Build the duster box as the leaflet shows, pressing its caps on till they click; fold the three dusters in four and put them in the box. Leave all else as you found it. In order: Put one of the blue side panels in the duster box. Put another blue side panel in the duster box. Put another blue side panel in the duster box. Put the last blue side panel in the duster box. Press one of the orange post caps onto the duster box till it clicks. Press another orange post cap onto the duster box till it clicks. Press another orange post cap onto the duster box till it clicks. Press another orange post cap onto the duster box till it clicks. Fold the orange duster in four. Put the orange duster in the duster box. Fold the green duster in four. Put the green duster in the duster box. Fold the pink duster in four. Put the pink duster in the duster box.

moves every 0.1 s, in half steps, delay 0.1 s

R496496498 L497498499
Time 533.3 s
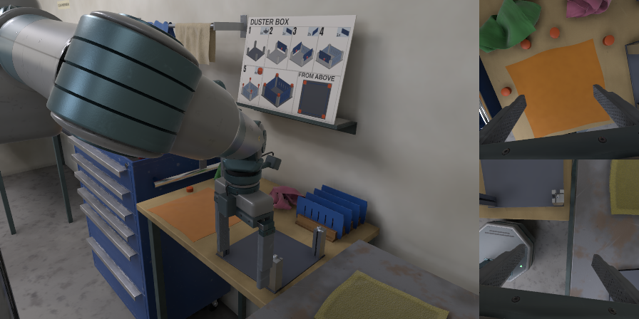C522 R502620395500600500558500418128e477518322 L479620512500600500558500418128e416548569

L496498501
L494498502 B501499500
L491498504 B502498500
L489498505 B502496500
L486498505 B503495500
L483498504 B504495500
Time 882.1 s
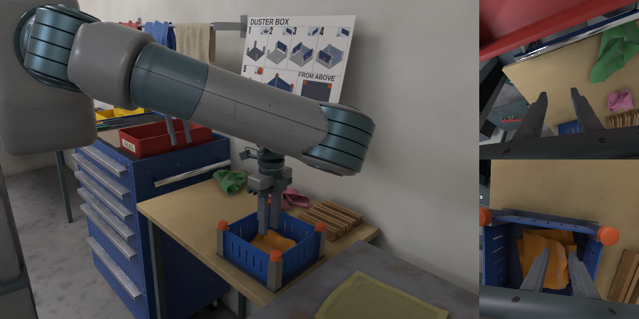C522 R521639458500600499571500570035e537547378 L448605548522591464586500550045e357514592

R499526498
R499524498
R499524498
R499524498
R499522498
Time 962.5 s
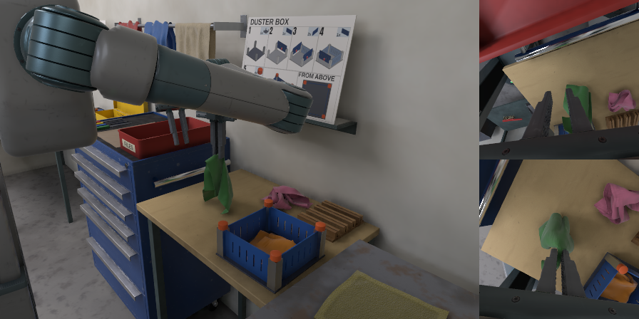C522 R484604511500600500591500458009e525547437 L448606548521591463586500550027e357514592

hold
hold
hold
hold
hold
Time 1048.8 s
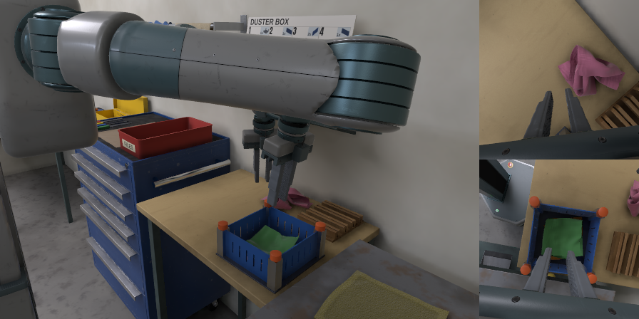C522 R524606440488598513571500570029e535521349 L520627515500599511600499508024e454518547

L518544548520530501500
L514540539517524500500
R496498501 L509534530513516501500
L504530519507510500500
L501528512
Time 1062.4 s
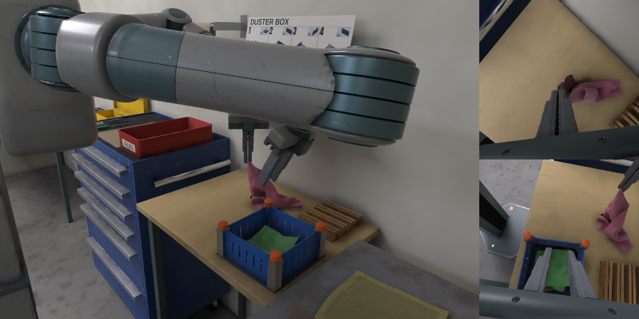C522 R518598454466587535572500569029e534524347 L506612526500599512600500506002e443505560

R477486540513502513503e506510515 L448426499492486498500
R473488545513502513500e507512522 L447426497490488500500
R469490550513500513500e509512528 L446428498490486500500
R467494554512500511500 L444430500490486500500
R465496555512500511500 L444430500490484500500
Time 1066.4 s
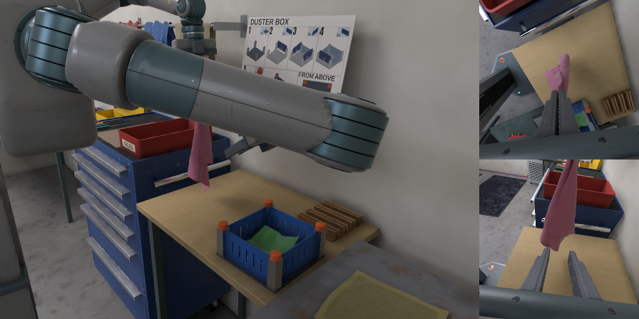C522 R495594494444557560574500568035e538541369 L467559525506599487590500543002e395476581

L488500501500492500500
L479500505500482500500
L470502506500474500500
L461504507500466500500
L454506507500460500500
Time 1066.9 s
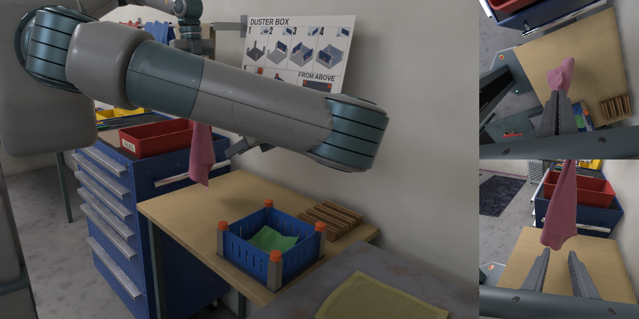C522 R495594494444557560574500568035e538541369 L465559525507599488586500551002e392475582

L451506509500456500500e455494509
R497500499 L449508511500456500500e454494507
R497504499 L451510509500456500500e456494506
R497508499 L452512508500456500500
R499512498 L454516510500454500500
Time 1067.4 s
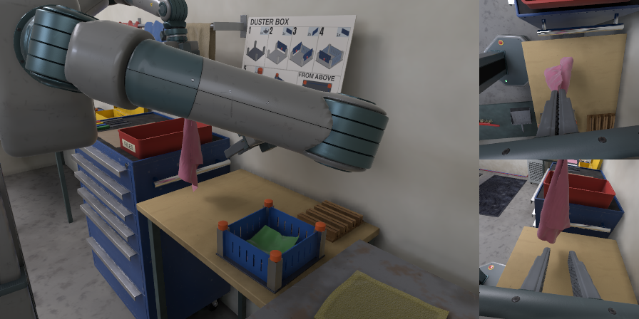C522 R495594494444557560574500568035e538541370 L456561527511599491567500574002e382474583

R499518498 L456520511500454500500
R499522498 L456524511500454500500
R497526499 L458524509500456500500
R497526499 L462526509500458500500
R497528499 L467526508500460500500e483510504
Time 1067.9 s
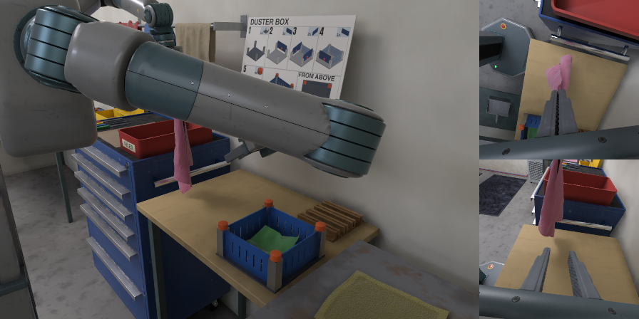C522 R495598494444557560574500568035e537544370 L447566530513599495539500592002e374476585

R497526502 L480528506500468500500e498510504
R496526505 L496528505500476500500e511508502
R495526506 L515528504501486502500
R494526509 L528530505
R495524511e500510517 L537530504
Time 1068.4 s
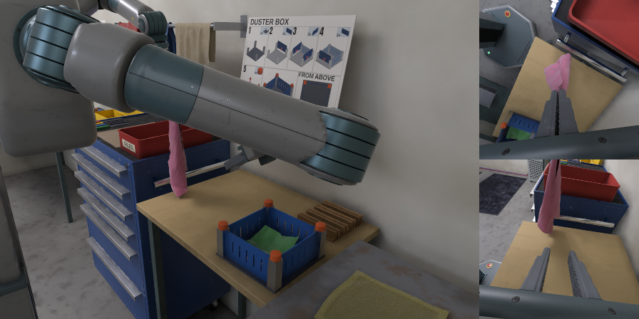C522 R495604495444557560573500568035e536547371 L444572532514599498518500598002e373478586

R495522511 L541530503
R493522512 L541530503499500498500
R493522512 L539530505
R492524513 L541528503
R492524513 L541526503
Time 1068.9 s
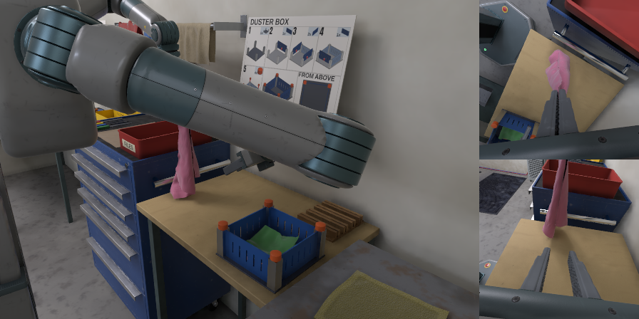C522 R494610498444557560573500568035e536550374 L452579533513599498517500599002e383481586

R492524513 L544524504e547512494
R492524513 L544524504e548510492
R492524513 L547522504
R490524514 L547522504
R489524515 L547520504
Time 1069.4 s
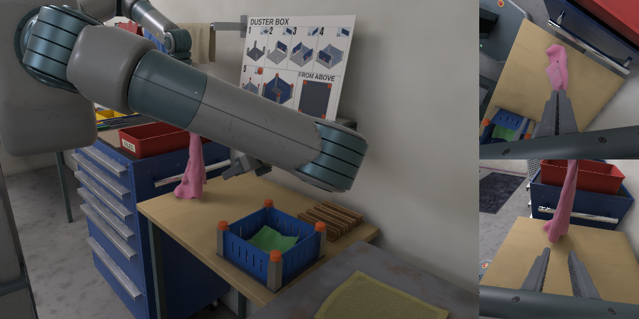C522 R493615501444557560574500568035e535553378 L462584534513599497517500599002e392483585

R489524515 L544518504
R490522514 L541518503
R492518513 L537516504
R492512510 L528512502
R495508506 L518508502
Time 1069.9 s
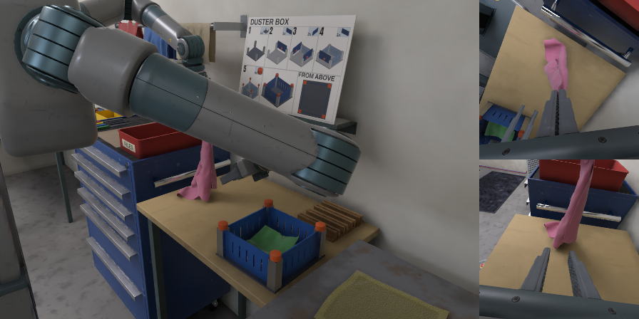C522 R491620504444557560573500568035e534557382 L471589535514599497517500599002e400486583

R497504502 L510502500
hold
hold
hold
hold
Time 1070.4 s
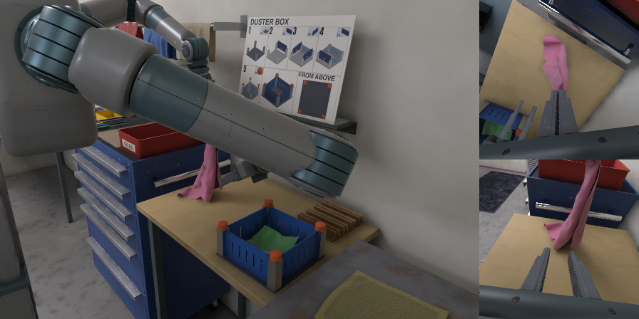C522 R491621505444557560574500568035e533558383 L474590536514599497517500599002e402487583

hold
hold
L498498497
hold
hold
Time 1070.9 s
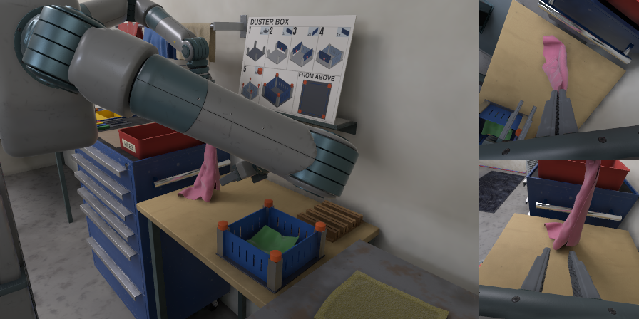C522 R491622505444557560574500568035e533558383 L474590536514599497517500599002e402487583

L499498498
hold
hold
hold
hold
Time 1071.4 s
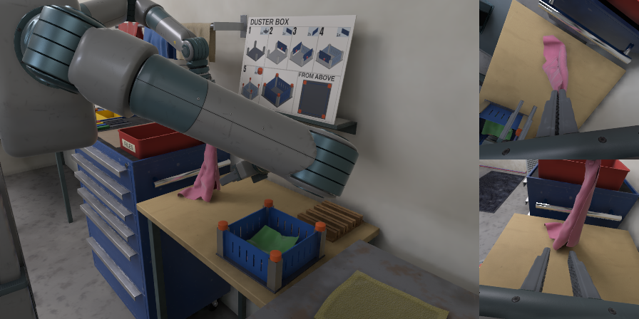C522 R491621505444557560574500568035e533558383 L474590535514599497517500599002e402487583

hold
hold
hold
hold
hold
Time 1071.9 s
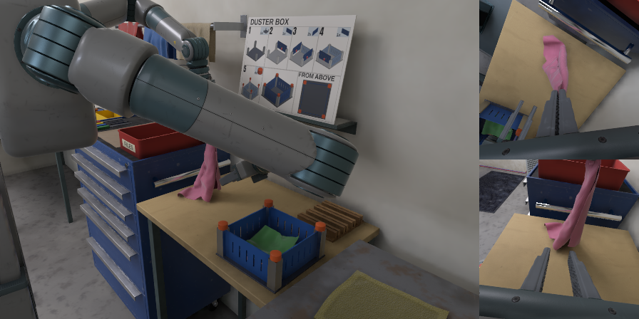C522 R491621505444557560574500568035e533558383 L474590535514599497517500599002e402487583

R496500501500504500500
R495500503500508500500
R492504506503514501500
R491506508503520501497e501496494
R488510511504526502500e502494496
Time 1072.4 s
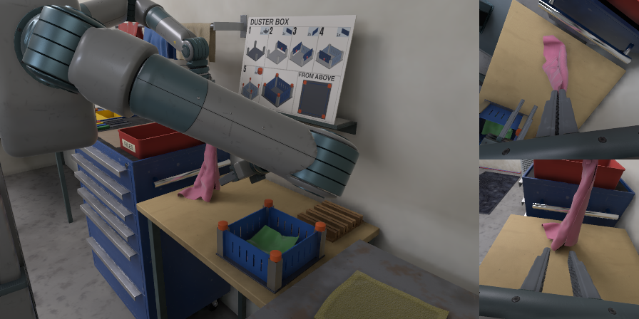C522 R490622506448557563577500564035e533558382 L474590535514599497517500599002e402487583

R487510513507530503497e507484503
R486510512507528503500e510480510
R487506509506524501500e507484510
R486504507504522502500e496510501
R482504510505522504500e475554481
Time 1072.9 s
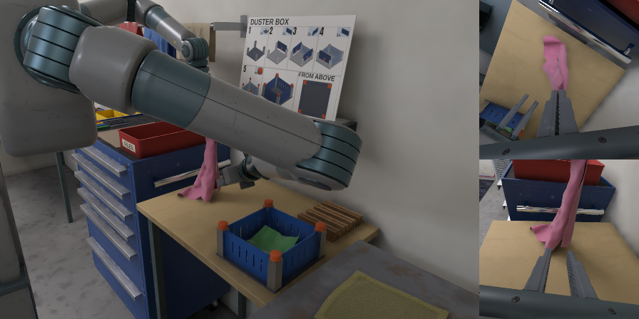C522 R488625508460554574588499548029e535555382 L474590535514599497517500599002e402488583

R482508512505526504500e447604461
R482512517507530503496e423632455
R487516521507536503500e407642460
R490520524508538502500e396640472
R493524529507538500500e388634482
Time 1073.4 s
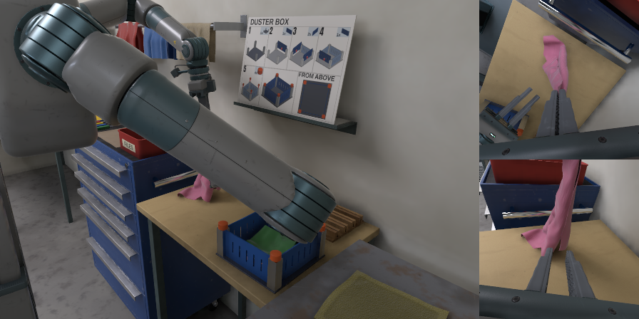C522 R484627512474550583595500530025e524574376 L474590535514599497517500599002e402487583

R493524532507536500496
R493524532507532500500
R493524529506526501500
R494520526504518499500
R494516523
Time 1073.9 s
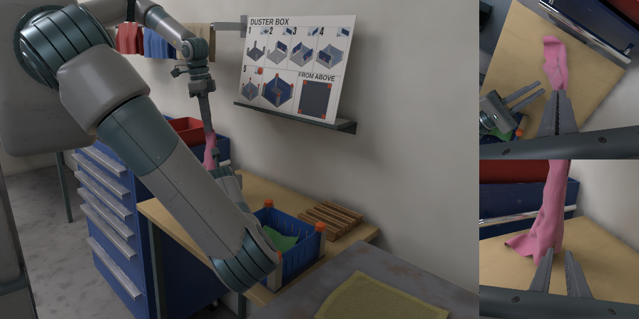C522 R483632518493546588600500508021e502598374 L474590535514599497517500599002e402488583

R496514522502506499500
R499512523
R496510522
R497510521
R497510521
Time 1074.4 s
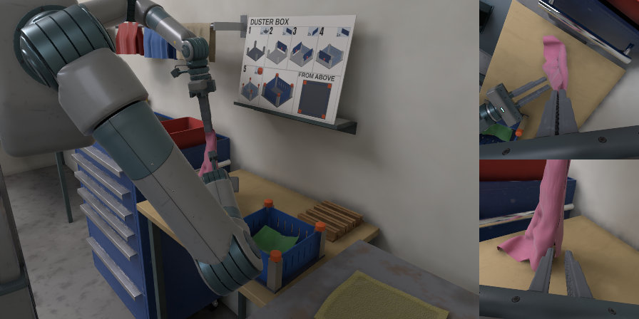C522 R483636523496545589600500504021e496603378 L474590536514599497517500599002e402488583

R497508521
R498508518
R499506516
R498504511
R497502507
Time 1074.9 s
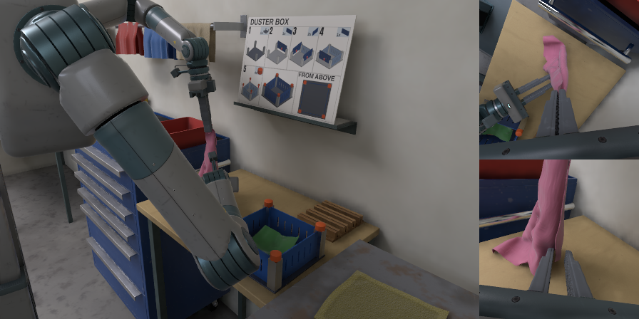C522 R482638528496545589600500504021e495604383 L474590536514599497517500599002e402488583

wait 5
R501498497
hold
hold
hold
R499498498500500500491
hold
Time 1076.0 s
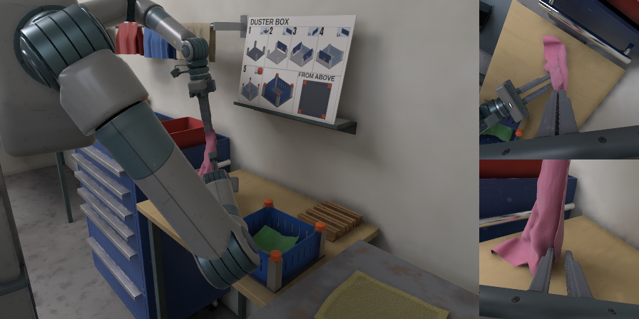C522 R482638528496545589600500504021e495604384 L474590536514599497517500599002e402488583

hold
hold
R499498498500500500494
R499498498500500500488
hold
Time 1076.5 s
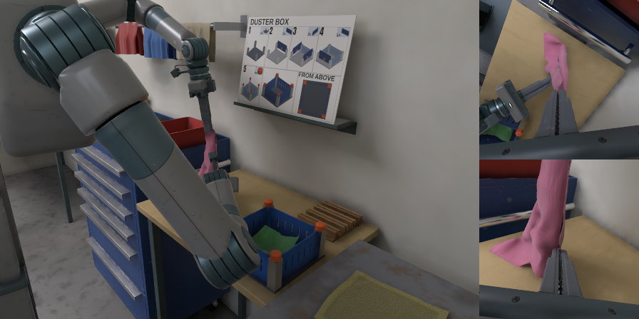C522 R482638528496546589600500504002e495604384 L474590536514599497517500599002e402488583

hold
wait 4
R499492496 L496496498
R500486493497498499500 L493494497501504502500
R500476486494496499500 L488488496501508502500
R498466479490492500500 L483484497501514502500
